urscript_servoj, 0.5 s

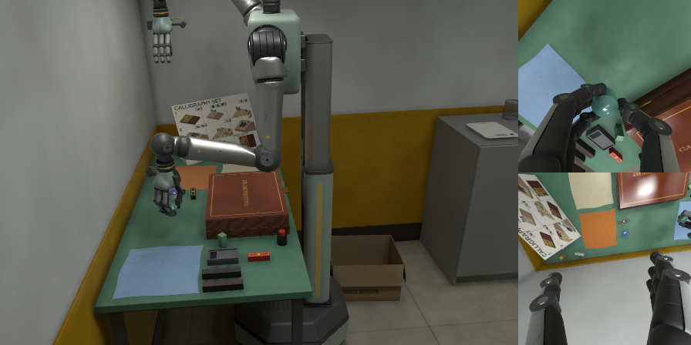R joints 145 21 -119 105 -71 47 79, 475 -102 561, 0 0 -100, 0 100 0, 126, tips 0 -75 145, 23 74 147, 0 74 147, -23 74 147. L joints -3 14 1 109 42 -111 13, 421 354 125, 0 0 -100, -61 -79 0, 32, tips 0 26 145, 23 -7 146, 0 -24 146, -23 -10 147. Torso joints 910. Base. Camera 79 1654 858, 2 -91 -42, -100 -1 -4
servoj([2.5241, 0.3659, -2.0806, 1.8309, -1.2381, 0.8152, 1.3718]) # right
rq_move(0) # right
set_thumb([0.000, -0.075, 0.145]) # right
set_index([0.023, 0.074, 0.147]) # right
set_middle([0.000, 0.074, 0.147]) # right
set_ring([-0.023, 0.074, 0.147]) # right
servoj([-0.0543, 0.2413, 0.0089, 1.9020, 0.7317, -1.9344, 0.2231]) # left
rq_move(190) # left
set_thumb([0.000, 0.026, 0.145]) # left
set_index([0.023, -0.007, 0.146]) # left
set_middle([0.000, -0.024, 0.146]) # left
set_ring([-0.023, -0.010, 0.147]) # left
set_torso([0.910])
set_base([0.000, 0.000, 0.0000])

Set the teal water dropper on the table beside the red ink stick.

servoj([2.5214, 0.3653, -2.0817, 1.8305, -1.2366, 0.8127, 1.3722]) # right
servoj([-0.2781, 0.2285, 0.2552, 2.0426, 0.8651, -1.9494, 0.1621]) # left
rq_move(220) # left
set_thumb([0.000, 0.011, 0.140]) # left
set_index([0.023, -0.002, 0.144]) # left
set_middle([0.000, -0.015, 0.144]) # left
set_ring([-0.023, -0.002, 0.143]) # left
set_torso([0.911])
